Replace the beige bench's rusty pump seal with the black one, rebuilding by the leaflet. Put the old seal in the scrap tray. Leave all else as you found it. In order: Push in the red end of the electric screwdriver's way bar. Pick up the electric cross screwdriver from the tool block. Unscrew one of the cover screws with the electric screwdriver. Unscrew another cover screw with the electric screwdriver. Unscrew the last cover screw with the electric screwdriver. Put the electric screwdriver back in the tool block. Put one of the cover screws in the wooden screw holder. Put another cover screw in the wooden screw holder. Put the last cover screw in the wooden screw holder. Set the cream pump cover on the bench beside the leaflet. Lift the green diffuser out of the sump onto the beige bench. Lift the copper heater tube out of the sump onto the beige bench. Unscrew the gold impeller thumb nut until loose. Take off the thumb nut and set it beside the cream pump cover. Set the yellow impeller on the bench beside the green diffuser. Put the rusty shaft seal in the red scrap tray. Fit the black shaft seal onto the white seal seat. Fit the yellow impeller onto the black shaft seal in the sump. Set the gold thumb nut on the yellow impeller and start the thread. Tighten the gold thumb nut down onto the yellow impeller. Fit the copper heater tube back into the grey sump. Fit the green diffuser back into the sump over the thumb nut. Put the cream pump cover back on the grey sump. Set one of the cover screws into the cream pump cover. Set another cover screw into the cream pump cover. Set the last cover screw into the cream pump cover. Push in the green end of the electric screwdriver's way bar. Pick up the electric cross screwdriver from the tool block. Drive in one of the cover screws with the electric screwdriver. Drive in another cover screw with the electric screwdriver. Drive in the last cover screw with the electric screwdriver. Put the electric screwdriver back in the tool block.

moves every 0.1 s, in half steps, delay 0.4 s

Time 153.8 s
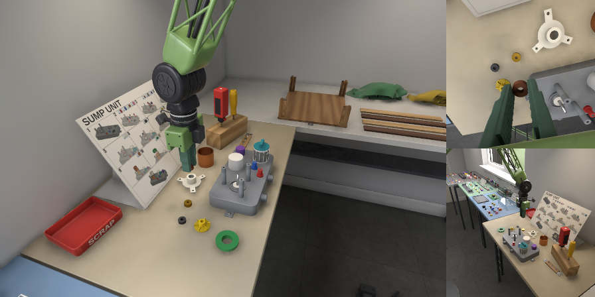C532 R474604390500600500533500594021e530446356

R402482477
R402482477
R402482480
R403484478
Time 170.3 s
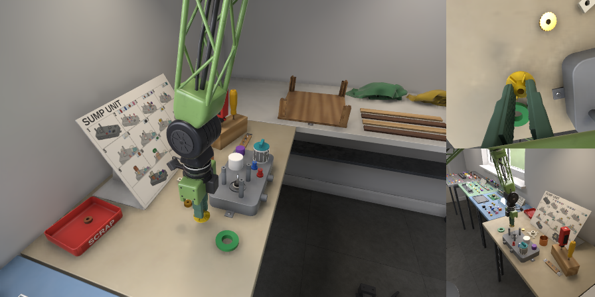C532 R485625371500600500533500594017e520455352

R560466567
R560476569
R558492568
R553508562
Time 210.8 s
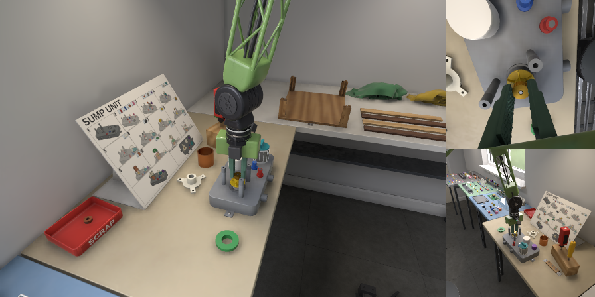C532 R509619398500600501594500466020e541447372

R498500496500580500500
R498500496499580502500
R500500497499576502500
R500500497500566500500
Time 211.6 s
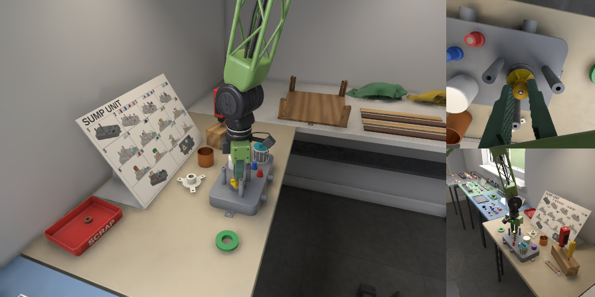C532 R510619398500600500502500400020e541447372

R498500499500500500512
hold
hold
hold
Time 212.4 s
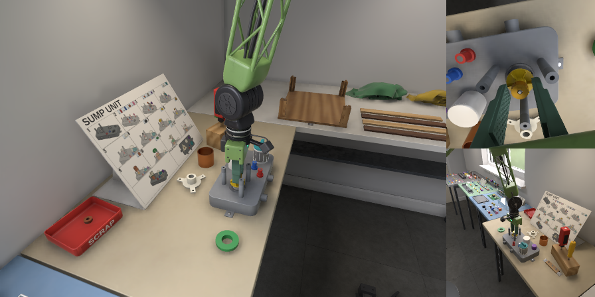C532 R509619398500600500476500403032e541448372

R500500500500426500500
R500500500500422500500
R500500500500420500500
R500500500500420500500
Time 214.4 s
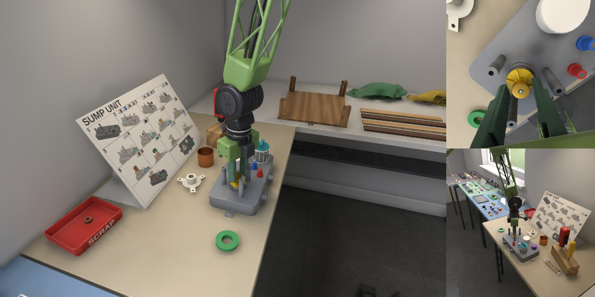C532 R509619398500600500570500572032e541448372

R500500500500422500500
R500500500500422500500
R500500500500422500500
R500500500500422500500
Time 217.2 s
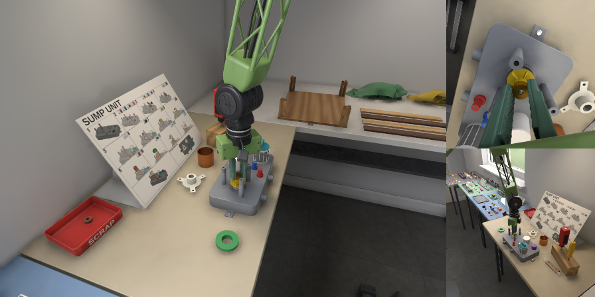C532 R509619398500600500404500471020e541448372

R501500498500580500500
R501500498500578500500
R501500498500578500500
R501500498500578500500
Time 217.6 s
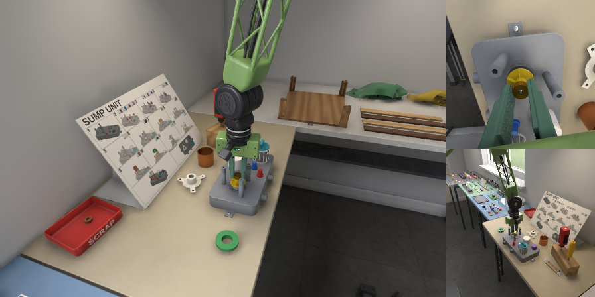C532 R509619398500600500404500527020e541448372

R501500498500578500500
R501500498500580500500
R501500498500580500500
R501500498500578500500
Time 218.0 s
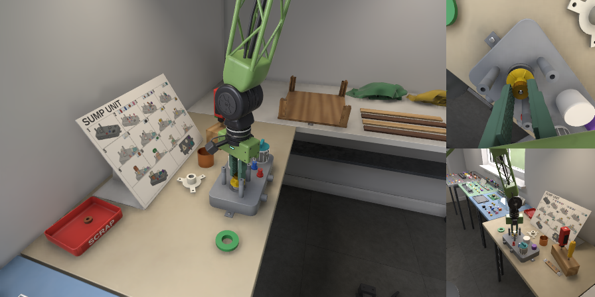C532 R509619398500600500437500578020e541448372

R501500498500578500500
R501500498500578500500
R501500498500578500500
R502500497500580500500
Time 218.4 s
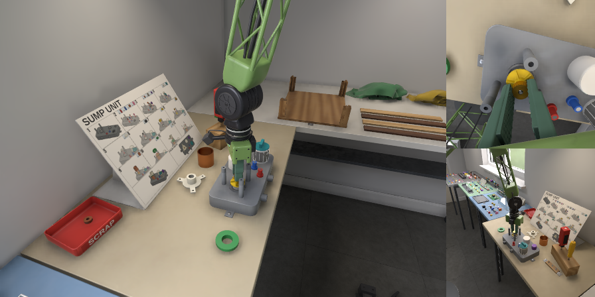C532 R509619398500600500493500600020e540448372

R502500497500580500500
R502500497500578500500
R502500497498578499500
R501500496498578499500
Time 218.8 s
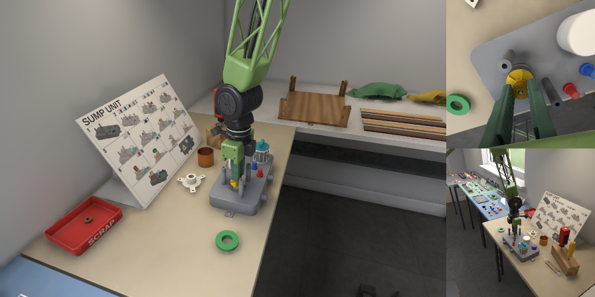C532 R509619398500600500551500586020e541448372

R501500496500578500500
R501500496500580500500
R501500496498580499500
R500500497497578500500
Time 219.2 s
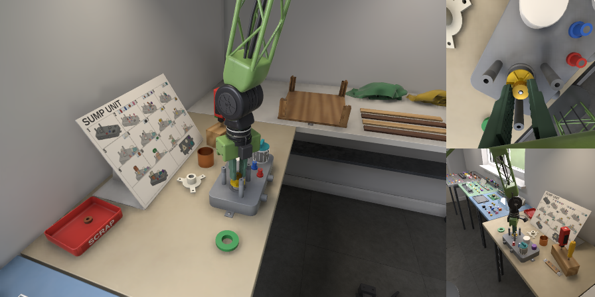C532 R509619398500600500591500541020e541448372

R501500498500578500500
R501500498500580500500
R501500498500582500500
R502500501500582500500
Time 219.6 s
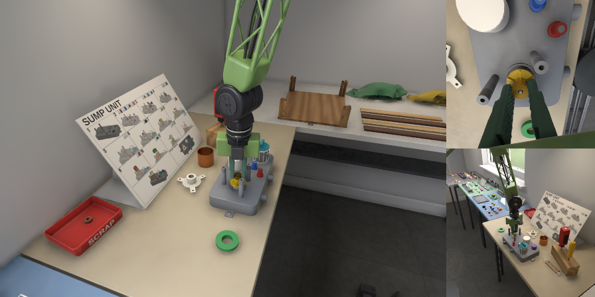C532 R509619398500600500598500481020e540448372

R503500500500580500500
R501500498500580500500
R501500498498580499500
R501500498498578499500
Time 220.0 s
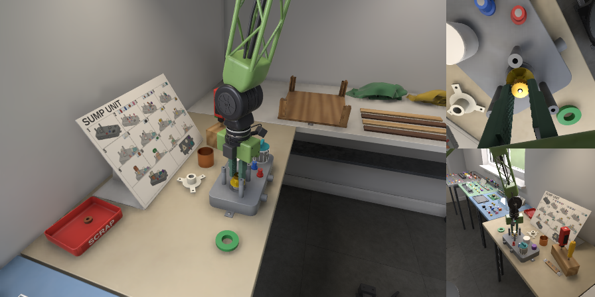C532 R509619398500600500570500429021e540448372

R503500500500568500500
R501500498500556500500
R501500498500532500500
hold
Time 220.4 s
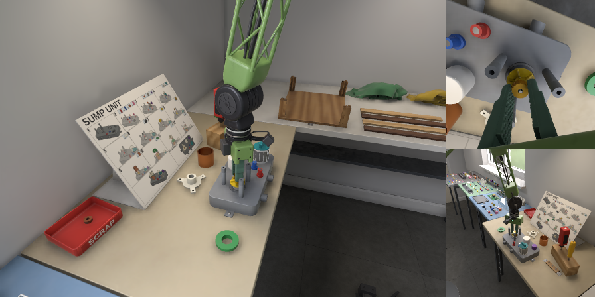C532 R509619398500600500517500401021e540448372

hold
R501500498498500499511
hold
hold
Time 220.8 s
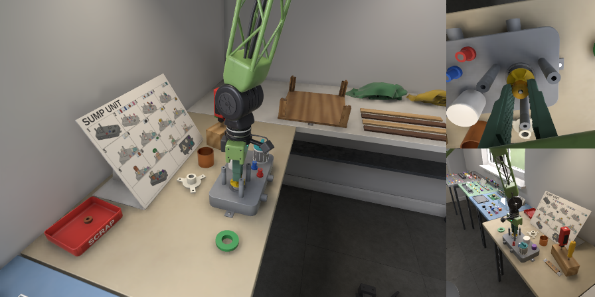C532 R509619398500600500477500403021e541448372

hold
hold
hold
R500480500
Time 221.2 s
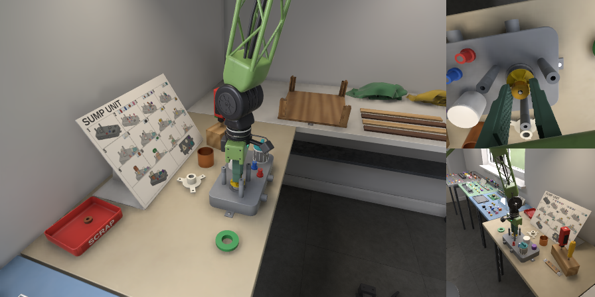C532 R509619398500600500476500403031e541448372

R500458500
R498436503500492500500
R493428509500482500539
R488446519500464500500
R485474526500446500500
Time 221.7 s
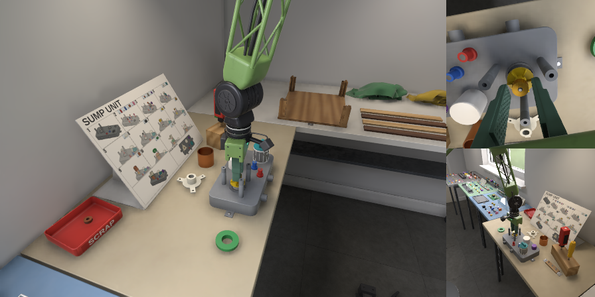C532 R509616398500600500477500403032e541446372

R481496534500438500500
R481504534500436500500
R481508531500436500500
R480510532500438500500
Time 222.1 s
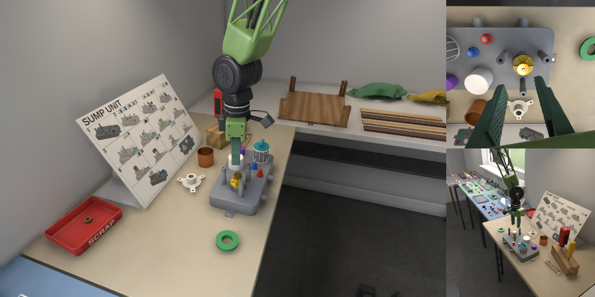C532 R507604401500600500498500400046e548438367

R481508531502438501500
R481508531502438501500
R481508531500436500500
R480508532500436500500
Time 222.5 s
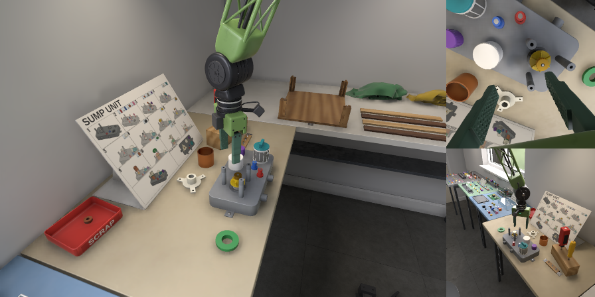C532 R503605408500600499545499411071e547441370

R480508532500438500500
R481508531500438500500
R481508534500438500500
R483508532500438500500
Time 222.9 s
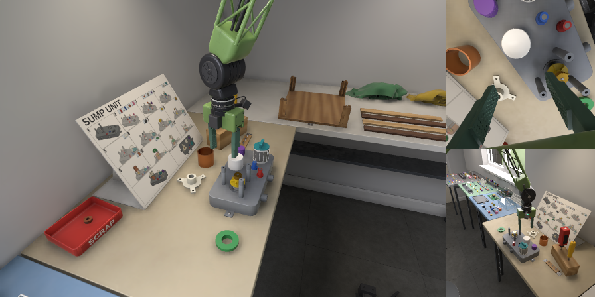C532 R499606415500600500582500443071e545445374

R481508531502436501500
R480508532502436501500
R481508531500438500500
R480508532500438500500
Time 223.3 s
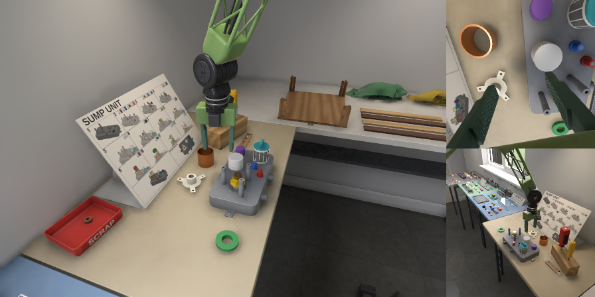C532 R495608422501600500599499488071e543449378

R480508532500436500500
R481508531500436500500
R481510531500438500500
R481508531500438500500
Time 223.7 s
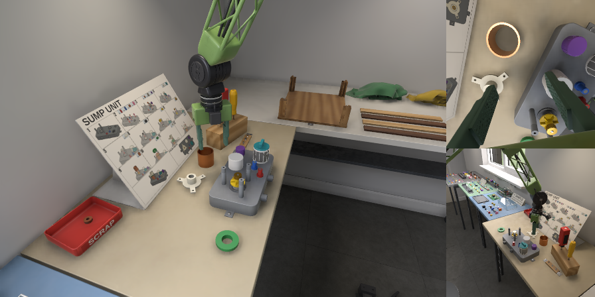C532 R490610429500600500593500536071e542454381

R483512532500438500500
R484520531502442501500
R487532520502460501500
R494538508500482500500
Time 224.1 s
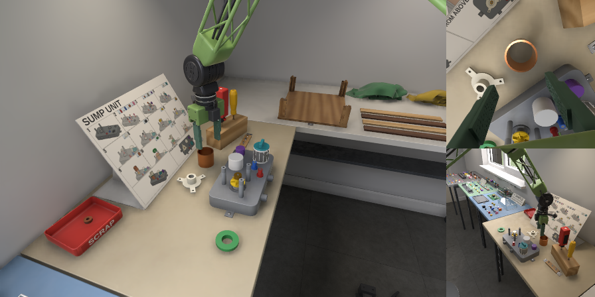C532 R486612436501600500565500576071e540459385

R498526503
hold
R501498498
hold
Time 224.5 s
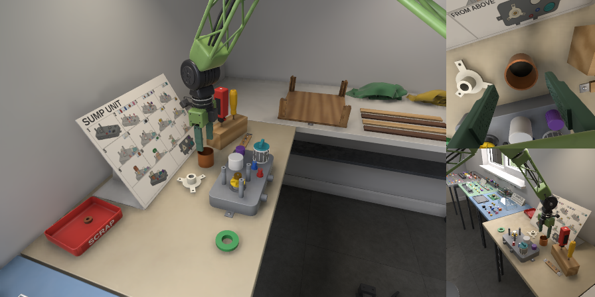C532 R483617442500600500534500594071e538466389

hold
hold
hold
hold
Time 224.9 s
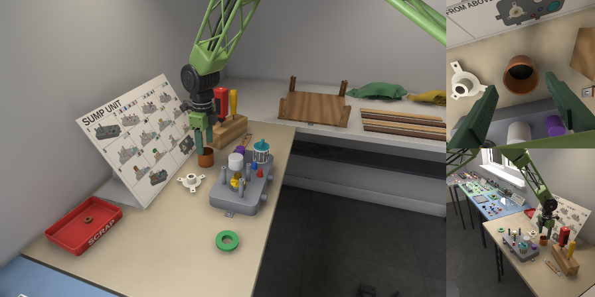C532 R483620442500600500533500594071e536468390

R499512502
R500526503500498500500
R502534501
R501532498
R498528499
R499522502
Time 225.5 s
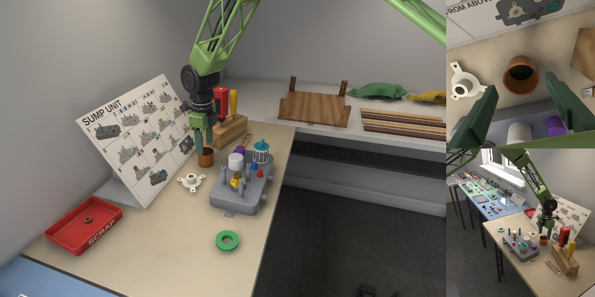C532 R483620442500600500534500594071e536469390

R500512500
hold
hold
R500500500500500500477
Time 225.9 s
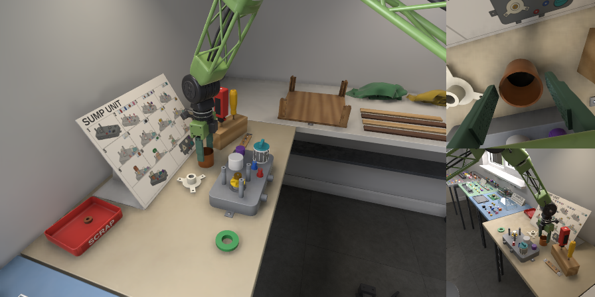C532 R483627442500600500533500594071e534473392

hold
hold
hold
hold
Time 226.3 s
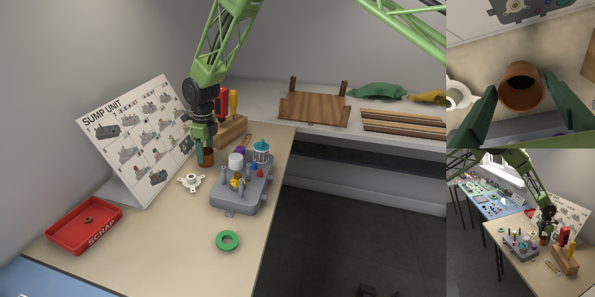C532 R483629442500600500533500594071e534474393

hold
hold
hold
R500478500
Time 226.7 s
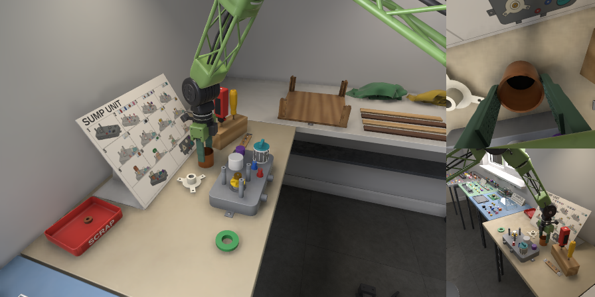C532 R483629442500600500533500594057e534474393

R502456497
R509436489
R513428480
R521428463
R530434448
R540448435
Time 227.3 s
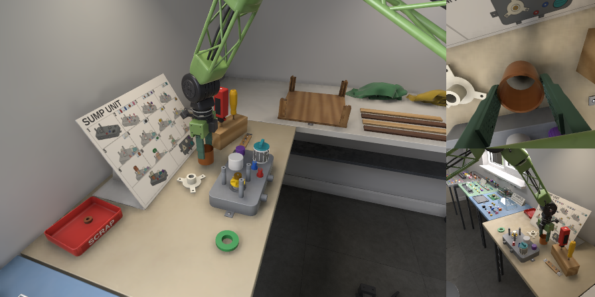C532 R483624442500600500533500594057e535471391

R545460426
R547468420
R548472418
R548472418
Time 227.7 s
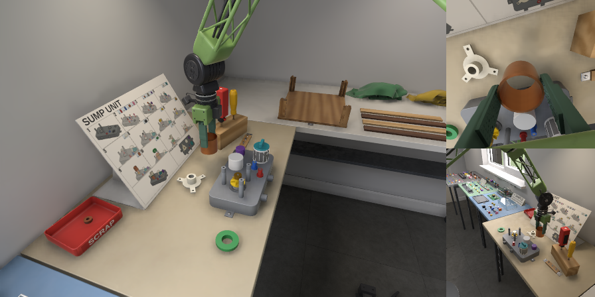C532 R488609434500600500533500595057e541456383

R547474420
R546482424
R540496432
R525518458
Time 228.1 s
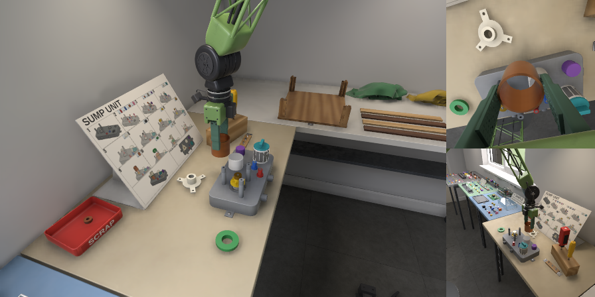C532 R498601417500600501533500595057e547443373

R509532485
R501526498
R500508500
hold
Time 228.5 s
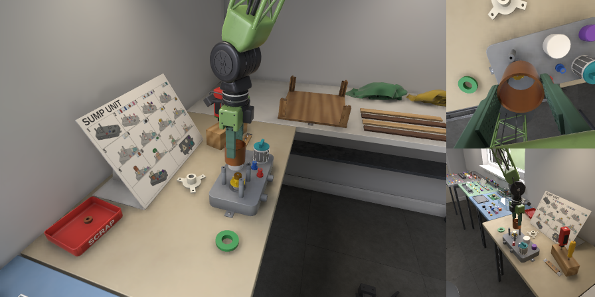C532 R508598400500600500533500595057e551433364

hold
hold
hold
hold
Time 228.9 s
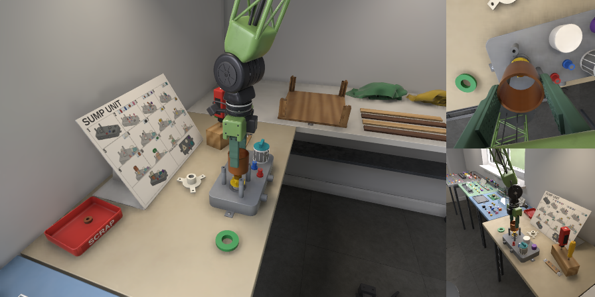C532 R509602398500600500533500594057e549436365

R500518500
R500536500
R499548502
R500548500
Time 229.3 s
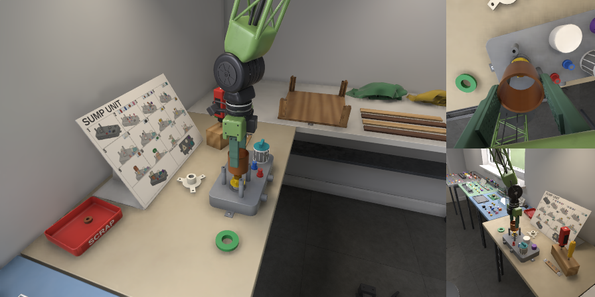C532 R509602398500600500533500594057e549436365

R500546500
R500538500
R500526500
R500518500
